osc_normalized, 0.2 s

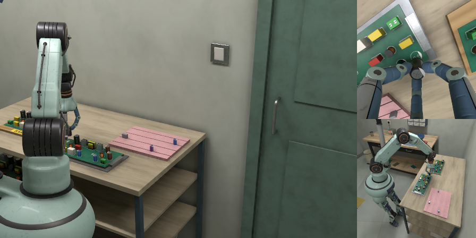R 436 322 85, 0 0 -100, 87 50 0, 17, tips 0 -16 146, 15 9 146, -14 8 145. Base. Camera -924 -955 918, 81 43 -40, 47 -88 1

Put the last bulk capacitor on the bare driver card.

[-0.002, -0.008, -0.046, 0.022, 0.012, 0.027, 0.96, 0.000, 0.000, 0.000, 0.000, 0.000, 0.000, 0.000, 0.000, 0.000, 0.000, 0.000, 0.000]
